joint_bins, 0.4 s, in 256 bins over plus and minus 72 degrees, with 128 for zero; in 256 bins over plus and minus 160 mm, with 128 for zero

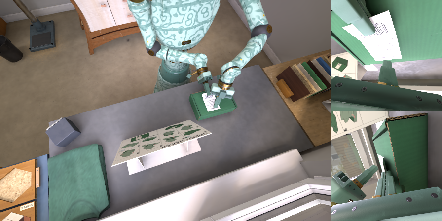R joints 14 -3 -59 86 -39 -74 5, 462 49 86, 94 0 -34, -34 0 -94, 0. L joints 60 24 -75 88 63 -74 55, 552 53 105, 43 -25 -87, 50 87 0, 0. Torso joints 391. Base. Camera 801 -311 872, -36 10 -93, 26 96 0

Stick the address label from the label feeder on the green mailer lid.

128 128 128 128 128 128 128 0 125 126 127 123 124 133 125 3 128 128 128 128
